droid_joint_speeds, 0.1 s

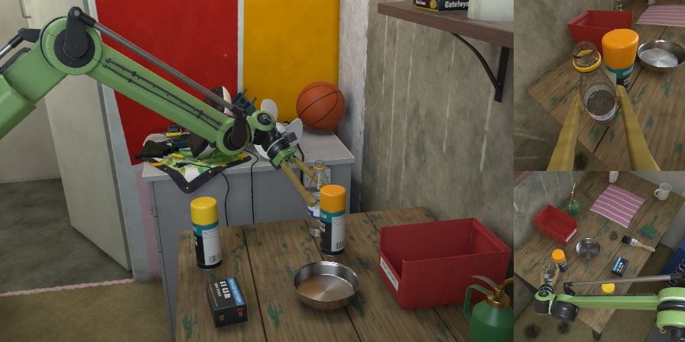R joints -22 55 127 -51 73 -102, 999 178 114, 53 -58 -61, -74 -67 0, 61. Torso joints 249. Camera 700 -1016 711, 10 92 -39, 99 -13 -4

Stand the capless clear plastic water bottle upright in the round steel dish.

[0.00, -0.20, 0.00, -0.01, -0.02, 0.01, 0.41, 0.000]
